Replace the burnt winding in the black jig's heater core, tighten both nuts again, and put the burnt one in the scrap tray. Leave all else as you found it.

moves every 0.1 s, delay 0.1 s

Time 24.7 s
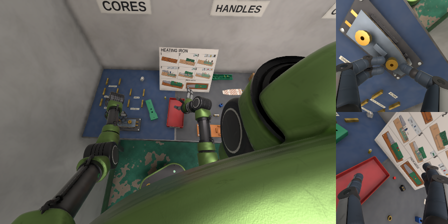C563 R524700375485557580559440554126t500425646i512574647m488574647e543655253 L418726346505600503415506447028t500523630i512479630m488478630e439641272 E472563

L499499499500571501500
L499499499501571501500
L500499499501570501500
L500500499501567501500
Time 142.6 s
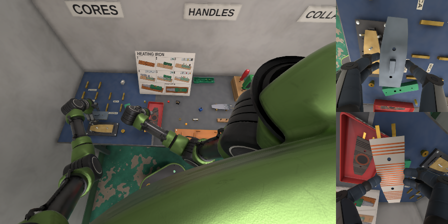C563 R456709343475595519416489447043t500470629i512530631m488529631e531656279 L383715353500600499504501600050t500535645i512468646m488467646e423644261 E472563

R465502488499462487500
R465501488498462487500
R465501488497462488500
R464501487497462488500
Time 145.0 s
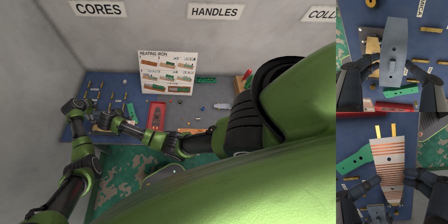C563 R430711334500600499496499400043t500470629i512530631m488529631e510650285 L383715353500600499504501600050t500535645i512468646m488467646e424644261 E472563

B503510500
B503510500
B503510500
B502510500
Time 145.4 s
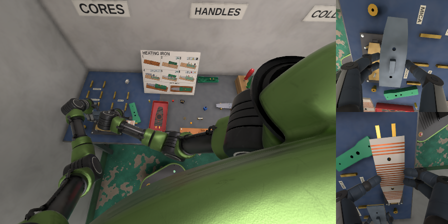C563 R430711334500600499496499400043t500470629i512530631m488529631e510650285 L383715353500600499504501600050t500535645i512468646m488467646e424644261 E472563

B502510501
B502509501
B503508500
B502507500
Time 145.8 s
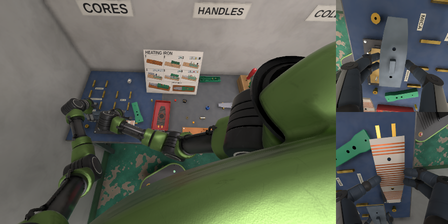C563 R430711334500600499496499400043t500470629i512530631m488529631e510650285 L383715353500600499504501600050t500535645i512468646m488467646e424644261 E472563

B502506500
B501505500
B501504500
hold
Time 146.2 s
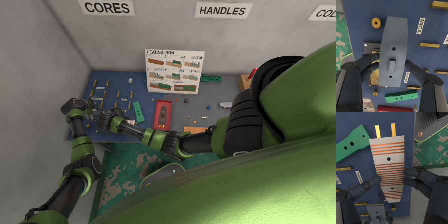C563 R430711334500600499496499400043t500470629i512530631m488529631e510650285 L383715352500600499504501600050t500535645i512468646m488467646e424644260 E472563

hold
B500501500
B501502500
B501503500
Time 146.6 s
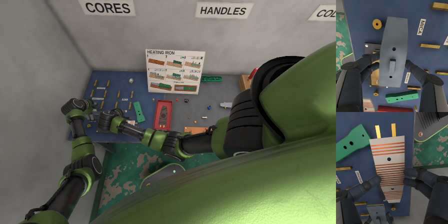C563 R430711334500600499496499400043t500470629i512530631m488529631e510650285 L383714353500600499504501600050t500535645i512468646m488467646e423644260 E472563

B502505500
B502506500
B502507500
B502508500
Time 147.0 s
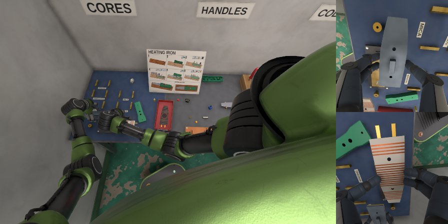C563 R430711334500600499496499400043t500470629i512530631m488529631e510650285 L383715353500600499504501600050t500535645i512468646m488467646e424644261 E472563

B502509500
B503510500
B503510500
B503510500
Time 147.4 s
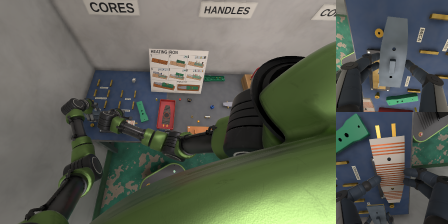C563 R430711334500600499496499400043t500470629i512530631m488529631e510650285 L383714353500600499504501600050t500535645i512468646m488467646e424644261 E472563

B503510500
B503510500
B502510500
B502509500
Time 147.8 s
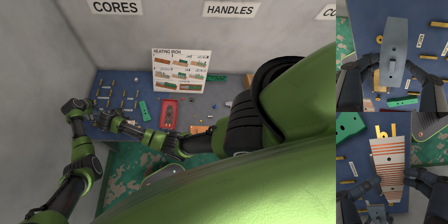C563 R430711334500600499496499400043t500470629i512530631m488529631e510650285 L383715353500600499504501600050t500535645i512468646m488467646e424644261 E472563

B502508500
B502507500
B502507500
B502505500
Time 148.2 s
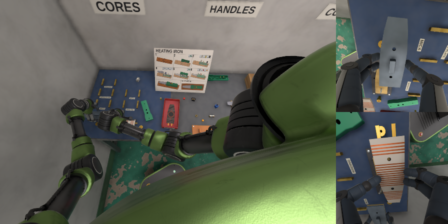C563 R430711334500600499496499400043t500470629i512530631m488529631e510650285 L383715353500600499504501600050t500535645i512468646m488467646e424644261 E472563

B501504500
hold
hold
B501501500
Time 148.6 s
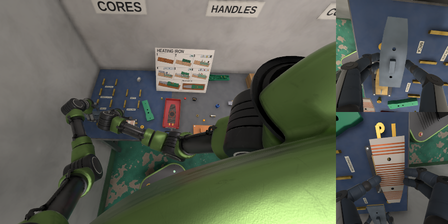C563 R430711334500600499496499400043t500470629i512530631m488529631e510650285 L383715353500600499504501600050t500535645i512468646m488467646e424644260 E472563

B501504500
B502506500
B502508500
B503509500
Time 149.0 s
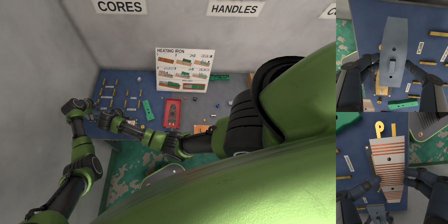C563 R430711334500600499496499400043t500470629i512530631m488529631e509650285 L383714353500600499504501600050t500535645i512468646m488467646e423644260 E472563

B502509500
B502508500
B502507500
B502505500
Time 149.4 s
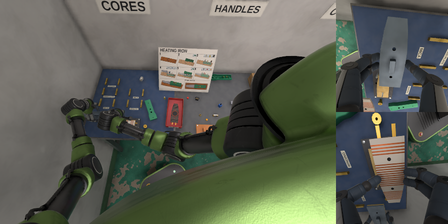C563 R430711334500600499496499400043t500470629i512530631m488529631e511650285 L383715353500600499504501600050t500535645i512468646m488467646e424644261 E472563

hold
hold
hold
hold
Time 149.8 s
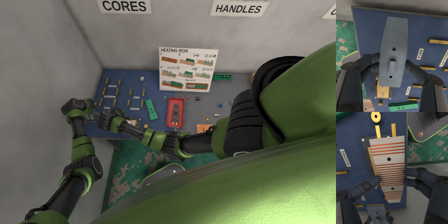C563 R430711334500600499496499400043t500470629i512530631m488529631e510650285 L383715353500600499504501600050t500535645i512468646m488467646e424644260 E472563

hold
hold
R499512499
R499523498
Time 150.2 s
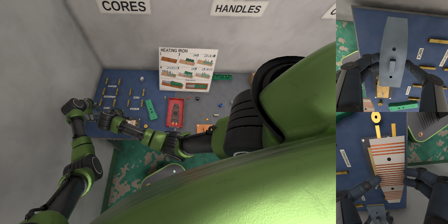C563 R430711334500600499496499400043t500470629i512530631m488529631e510650285 L383715353500600499504501600050t500535645i512468646m488467646e424644261 E472563

R499528498
R500523498
R500514499
R501506499
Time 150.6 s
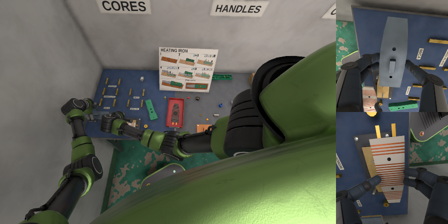C563 R429720334500600499496499400043t500470629i512530631m488529631e508649285 L383715353500600499504501600050t500535645i512468646m488467646e424644260 E472563

hold
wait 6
R503499500
hold
hold
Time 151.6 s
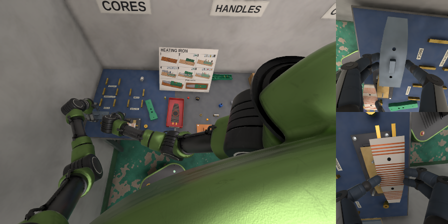C563 R429721334500600499496499400043t500470629i512530631m488529631e508649285 L383715353500600499504501600050t500535645i512468646m488467646e424644261 E472563

R502499499
hold
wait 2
R500501505
R499502510
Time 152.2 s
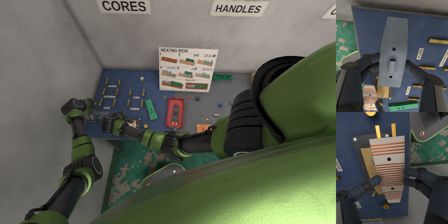C563 R430721334500600499496499400043t500470629i512530631m488529631e508649285 L383715353500600499504501600050t500535645i512468646m488467646e424644261 E472563

R497504517
R495506521
R495507522
R496508520
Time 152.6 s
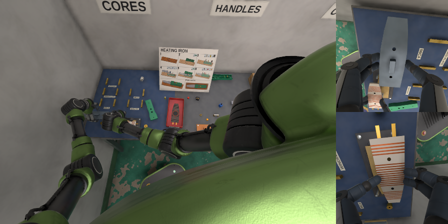C563 R428723339500600499496499400043t500470629i512530631m488529631e505647288 L383715353500600499504501600050t500535645i512468646m488467646e423644261 E472563

R497507513
R499505506
hold
hold
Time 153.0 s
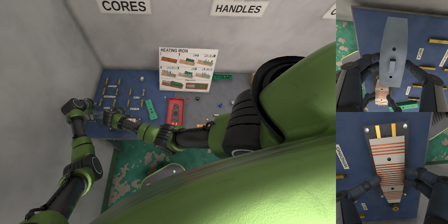C563 R427726344500600499496499400043t500470629i512530631m488529631e502645291 L383715352500600499504501600050t500535645i512468646m488467646e424644260 E472563

hold
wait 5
R501500499501500500500
R501501500
R501503500
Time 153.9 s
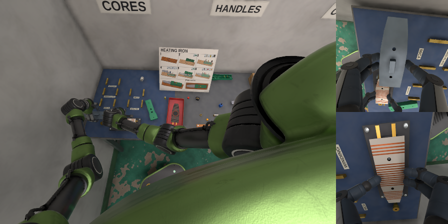C563 R427726344500600499496499400043t500470629i512530631m488529631e501645291 L383715353500600499504501600050t500535645i512468646m488467646e424644260 E472563

R501505500
R501506499
R501506499
R501506499
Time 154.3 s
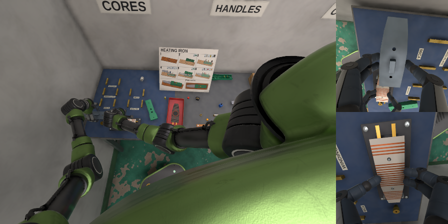C563 R427728344500600500496500400043t500470629i512530631m488529631e501644292 L383715353500600499504501600050t500535645i512468646m488467646e424644260 E472563

R502506500
R501506500
R502505500
R501504499
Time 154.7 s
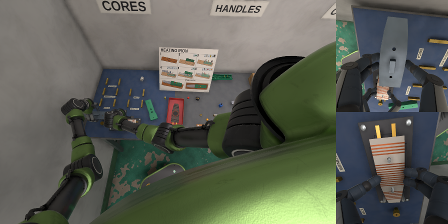C563 R427731344500600500496500400043t500470629i512530631m488529631e500644292 L383715353500600499504501600050t500535645i512468646m488467646e424644260 E472563

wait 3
R502501499t500505499i500497499m500495498
Rt500502500i500499500m500498500
Rt500499500i500501500m500501500
Rt500497500i500503501m500503500
Rt500496502i500504503m500504501
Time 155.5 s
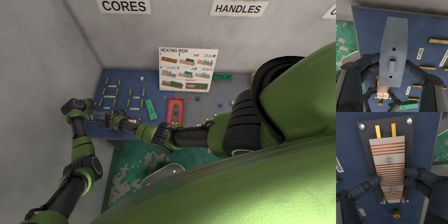C563 R427731344500600500496500400043t500470629i512530631m488530631e499643292 L383715353500600499504501600050t500535645i512468646m488467646e423644261 E472563

Rt500495503m500505502
Rt500495504
Rt500495504i500501501m500502502
R502500500t500496503
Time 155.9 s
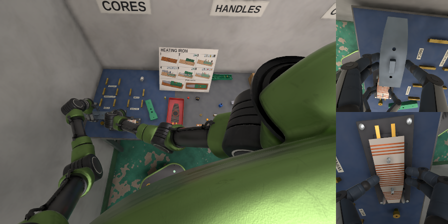C563 R427731344500600500496500400052t500466632i512534633m488534633e499643292 L383715353500600499504501600050t500535645i512468646m488467646e423644261 E472563

R502496499
R503489500501500502500 L503498499
R511476502506503507500t500501499 L509499496
R521464505511506512500t500502499 L516500492
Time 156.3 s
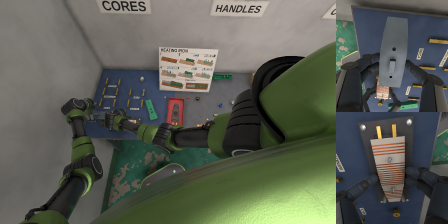C563 R427730344499600500496500400056t500463634i512535634m488535634e500644292 L383715352500600499504501600050t500535645i512468646m488467646e424644260 E472563

R535462508517510521500 L527501488
R550467512524514529500 L538503483
R562477515528517536500 L545505480
R568483518529518539500 L549506479
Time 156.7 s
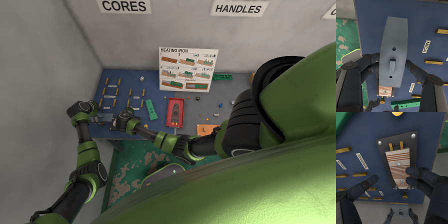C563 R439719348476594523481518404054t500464633i512535634m488535634e521654282 L392716348500600499504501600050t500535645i512468646m488467646e428648255 E472563

R571486519526519539500 L549506479
R574488521521519536500 L549506479
R576488523515521529500 L548507479
R578488524508524520500 L548507479
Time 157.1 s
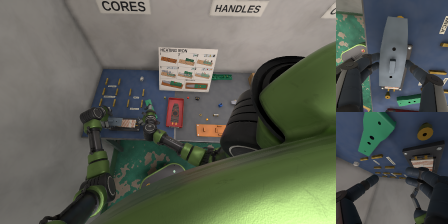C563 R461713356449567555450529418054t500464633i512535634m488535634e548657269 L408718342500600499504501600050t500535645i512468646m488467646e436653245 E472563

R578487525502526513500 L544506481
R579487526499527509500 L537504483
R579487526497528507500 L526502488
R579487526496529505500 L514501493
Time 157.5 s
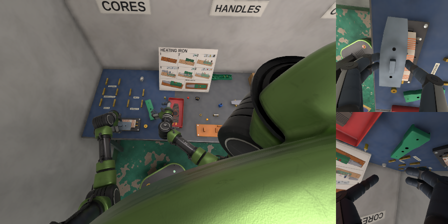C563 R488709366458557570424520438054t500464633i512535634m488535634e557655259 L422721336500600499504501600050t500535645i512468646m488467646e441655236 E472563

R578487526495531503500
R577486527494532502500
R578487527495531502500
R578487527497530505500
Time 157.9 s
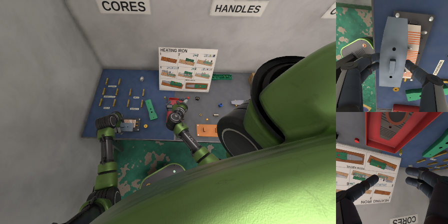C563 R515705375481560578407514467054t500464633i512535634m488535634e555654254 L425721335500600499504501600050t500535645i512468646m488467646e442656234 E472563

R572488524501526508500
R561490520504520509500
R542493513504513507500
R523496507503507504500
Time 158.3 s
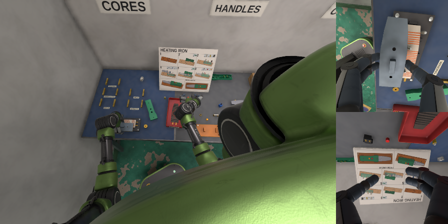C563 R538701383498558581400505494054t500464633i512535634m488535634e549655255 L425721335500600499504501600050t500535645i512468646m488467646e442656234 E472563

hold
hold
hold
hold
hold
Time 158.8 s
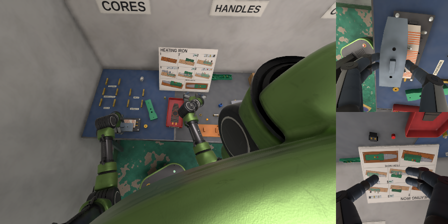C563 R542700384500557582400503498054t500464633i512535634m488535634e547655256 L425721335500600499504501600050t500535645i512468646m488467646e442656234 E472563

hold
R499499498 L499499499
hold
Lt500489498i500506499m500507499
R500500499
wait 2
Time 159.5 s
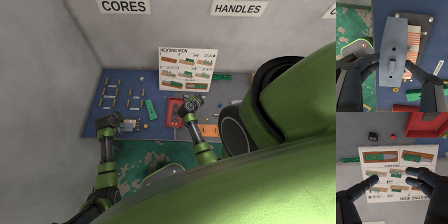C563 R542700384500557582400503498054t500464633i512535634m488535634e547655255 L424721335500600499504501600050t500535645i512468646m488467646e442656234 E472563

L501498500
L501499504
L502500509
L502501516
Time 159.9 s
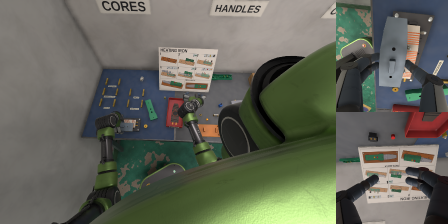C563 R542701384500557582400503498054t500464633i512535634m488535634e547655256 L424721336500600499504501600050t500535645i512468647m488467647e442656234 E472563

L503502520
L503503522501499500500
L503505519
L502504512
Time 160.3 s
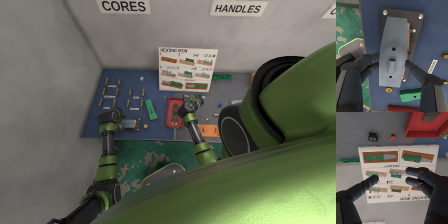C563 R542701384500557582400503498054t500464633i512535634m488535634e547655255 L425723342500600499504501600050t500534645i512468647m488467647e441655240 E472563

L502503505
L501502500
hold
L500499499
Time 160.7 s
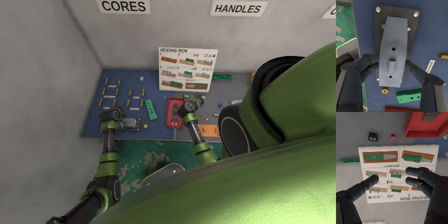C563 R542701384500557582400503498054t500464633i512535634m488535634e547655255 L426724345500600499503501600050t500534645i512468647m488467647e441654244 E472563

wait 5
L500499499
L500501499
L500503499
L500505499
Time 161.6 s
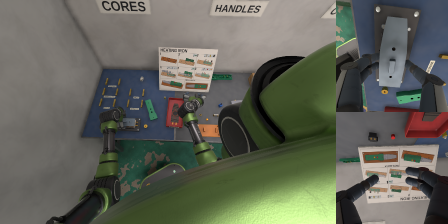C563 R542701384500557582400503498054t500464633i512535634m488535634e547655256 L426725345500600499503501600050t500534645i512468647m488467647e441654244 E472563

L500505499
L500505499
L500505499
L500505499
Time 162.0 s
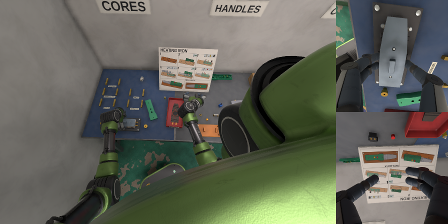C563 R542701384500557582400503498054t500464633i512535634m488535634e547655255 L426727345500600499503501600050t500534645i512468647m488467647e441654244 E472563

L500504499
L500502499
hold
hold
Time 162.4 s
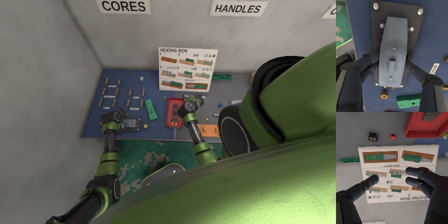C563 R542701384500557582400503498054t500464633i512535634m488535634e547655255 L426729345500600499503501600050t500534645i512468647m488466647e441653245 E472563

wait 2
L500500499t500495499i500504499m500505499
Lt500499500i500501500m500501500
Lt500501500i500499500m500499500
Lt500503500i500497500m500497500
Lt500503500i500496500m500496500
Lt500504500i500496500m500496500
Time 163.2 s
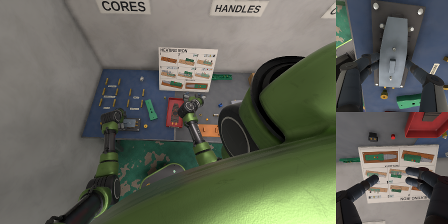C563 R542701384500557582400503498054t500464633i512535634m488535634e547655256 L426729345500600499503501600054t500536645i512466646m488465647e441653245 E472563

Lt500502500i500496500
Lt500502500
L501497499
L501492499
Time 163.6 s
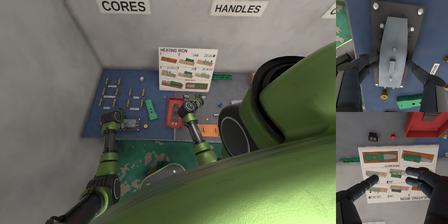C563 R542701384500557582400503498054t500464633i512535634m488535634e547655256 L426729345500600499503501600061t500540645i512462646m488462647e441653245 E472563

L500484499
L500474499
L500472499
L500480499
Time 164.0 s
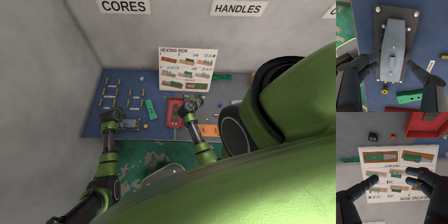C563 R542701384500557582400503498054t500464633i512535634m488535634e547655256 L426723345500600499503500600062t500540645i512462646m488461647e441654244 E472563

hold
L500497499
hold
hold
Lt500501501i500498501m500498501
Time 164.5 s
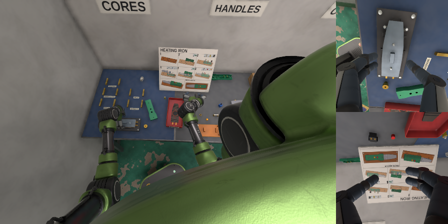C563 R542701384500557582400503498054t500464633i512535634m488535634e547655256 L426720345500600499503501600062t500540645i512462646m488461647e441654243 E472563

Lt500509502i500490502m500490502
Lt500521502i500479502m500478502
Lt500527501i500470500m500471500
Lt500526499i500477499m500476499
Lt500517498i500483498m500484498
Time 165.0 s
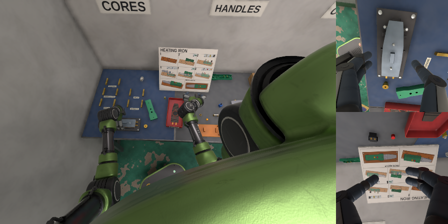C563 R542701384500557582400503498054t500464633i512535634m488535634e547655256 L426720345500600499503501600099t500558648i512443649m488442649e441654243 E472563

Lt500508498m500493498
Li500496499m500497499
hold
L499498499t500493500i500508500m500507500
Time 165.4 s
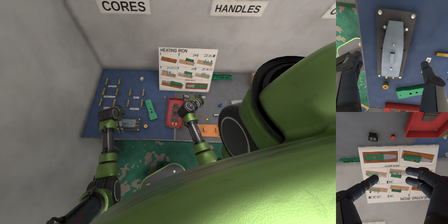C563 R542701384500557582400503498054t500464633i512535634m488535634e547655256 L426720345500600499503501600126t500575646i512426647m488426647e441654243 E472563

L495495499t500488500i500512500m500512500
L490493499500498500500
L484493500500497500500t500490499i500510499m500510499
L479495500500496500500t500490499i500510499m500510499
L475497500500496500500t500489500i500511500m500511500
